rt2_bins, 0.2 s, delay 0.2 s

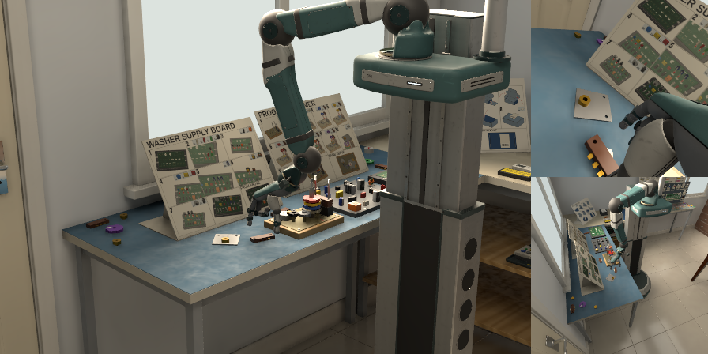R 218 -339 824, 18 2 -98, 14 -99 0, 56, tips 15 -1 124, 15 95 125, 6 44 74. Base. Camera 1635 1150 1625, -66 -69 -31, -72 69 -1

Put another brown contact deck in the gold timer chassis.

0 128 129 128 125 93 96 107 128 128 128 128 128 128 128 128 128 128 128 128
